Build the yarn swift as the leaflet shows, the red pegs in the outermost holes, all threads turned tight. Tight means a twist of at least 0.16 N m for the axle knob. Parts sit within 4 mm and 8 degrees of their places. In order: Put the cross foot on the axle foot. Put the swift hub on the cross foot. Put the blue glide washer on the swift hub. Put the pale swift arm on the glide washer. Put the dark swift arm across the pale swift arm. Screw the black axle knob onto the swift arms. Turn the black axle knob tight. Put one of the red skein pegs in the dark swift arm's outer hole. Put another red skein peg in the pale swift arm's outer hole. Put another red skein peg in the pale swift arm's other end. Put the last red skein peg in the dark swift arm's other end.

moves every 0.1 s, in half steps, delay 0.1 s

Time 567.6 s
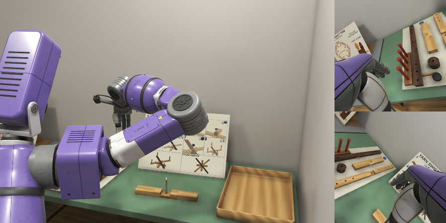C515 R455598550500600500492500600096t515488623i521606624m504606625r487607622e513557474 L361619560500600500508500400096t515512623i521394624m504394625r487393622e292589515

hold
R500494500 L500494500e505506503
R500480500e498480496 L500480500e508514506
R501464498e497464493 L500464500e514512507
R501450498503500499500e496452492 L500448500502500501500e517502507
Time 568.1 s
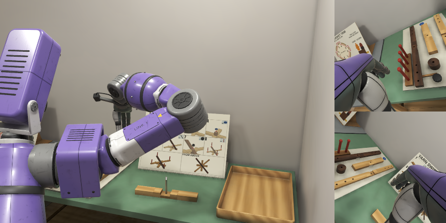C515 R455595549500600500492500600096t515488623i521606624m504606625r487607622e513555473 L361616559500600500508500400096t515512623i521394624m504394625r487393622e293590516

R498444499e496446492 L500444500e518492505
R500446500e495444494 L500448500e515484503
R500454500e495446494 L500454500500500500500e513482499
R500460500e496450495 L500460500e511482498
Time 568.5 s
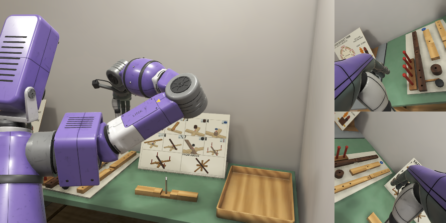C515 R455583549500600501492499600096t515488623i521606624m504606625r487607622e512544472 L361605559500600501508501400096t515512623i521394624m504394625r487393622e297588517

R500460500e496450495 L500460500e512482496
R500466500e497450498 L500466500e515488496
R499476502499500502500e498450499 L500476500e514494490
R501492503497500501500e499470502 L502494501498500499500e513510495
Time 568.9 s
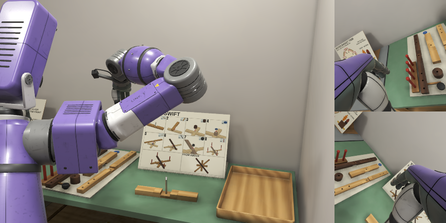C515 R455576549500600501492499600096t515488623i521606624m504606625r487607622e511533471 L361597559500600501508501400096t515512623i521394624m504394625r487393622e299585516

Le508516498
hold
L500494500
hold
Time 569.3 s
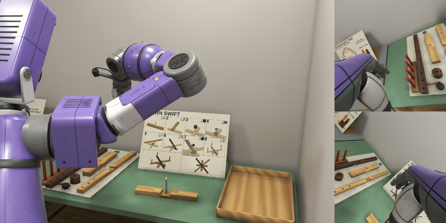C515 R455576550500600500492500600096t515488623i521606624m504606625r487607622e511529471 L361597560500600500508500400096t515512623i521394624m504394625r487393622e301587515

B500500499
B502499492
B505496478
B509493462
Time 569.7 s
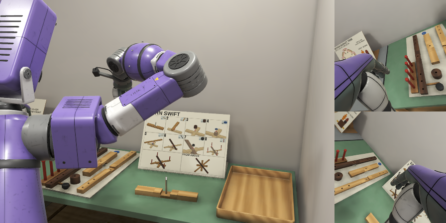C515 R457575549500600500493500600096t515488623i521606624m504606625r487607622e511530471 L363597560500600500507500400096t515512623i521394624m504394625r487393622e302587516

B513491448
B516489437
B517488429
L500500500 B517487426
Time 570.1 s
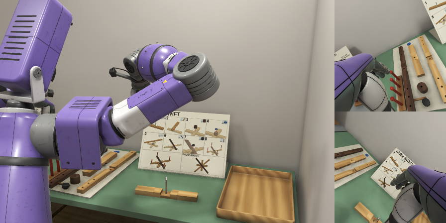C515 R476575544500600500509500600096t515488623i521606624m504606625r487607622e517530459 L386597570500600500491500400096t515512623i521394624m504394625r487393622e316587534

B517487426
B517487430
B515489438
B512491450
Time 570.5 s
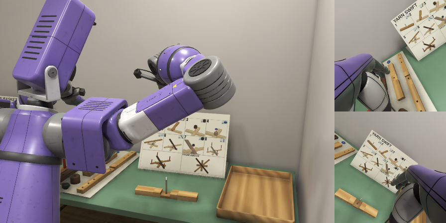C515 R501576533500600500530500596096t515488623i521606624m504606625r487607622e523530441 L418597577500600500470500405096t515512623i521394624m504394625r487393622e342586556

B508494464
B505496479
B503499490
B504500487
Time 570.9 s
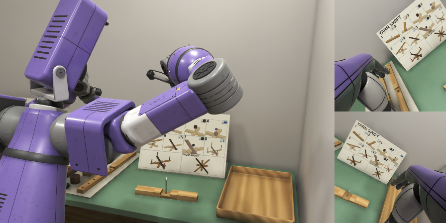C515 R511576526500600500538500592096t515488623i521606624m504606625r487607622e524530431 L432597578500600500462500408096t515512623i521394624m504394625r487393622e358586566

B508499474
B513498457
B517497443
B520497433
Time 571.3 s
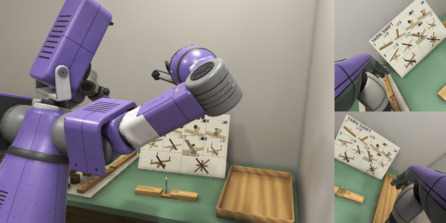C515 R518575520500600500546500589096t515488623i521606624m504606625r487607622e524530426 L444597578500600500454500411096t515512623i521394624m504394625r487393622e367587572

B522496427
B523496425
B522496429
B520497434
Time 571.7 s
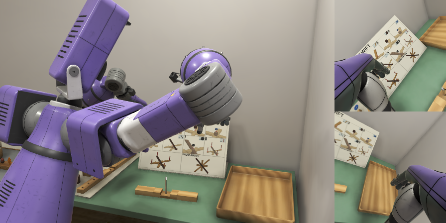C515 R534575504500600500564500577096t515488623i521606624m504606625r487607622e520530411 L474597576500600500436500423096t515512623i521394624m504394625r487393622e396587586

B517497444
B513498456
B509498468
B504499485
